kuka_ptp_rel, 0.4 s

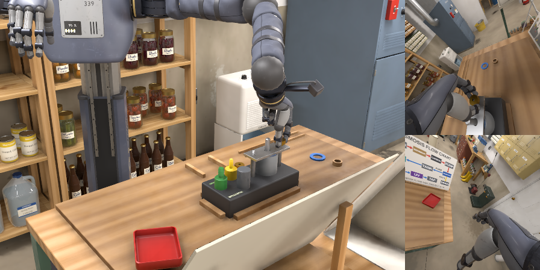R joints 113 21 -88 105 -103 91 -96, 507 -4 1224, 0 0 -100, 100 0 0, 96, tips 15 -12 123, 21 106 124, 4 106 125, -13 107 122, -28 104 102. L joints 92 59 -110 69 88 -108 163, 466 531 977, 0 0 -100, 91 -42 0, 17, tips 15 -30 124, 24 -62 126, 6 -63 125, -10 -42 56, -22 -42 51. Torso joints 763. Base. Camera 1511 293 1445, -92 4 -40, 4 100 0

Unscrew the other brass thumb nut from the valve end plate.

L: PTP_REL {A1 -1.31, A2 -1.13, A3 1.47, A4 -4.57, A5 3.52, A6 -1.47, A7 4.74}
L: GRIP(2.2)
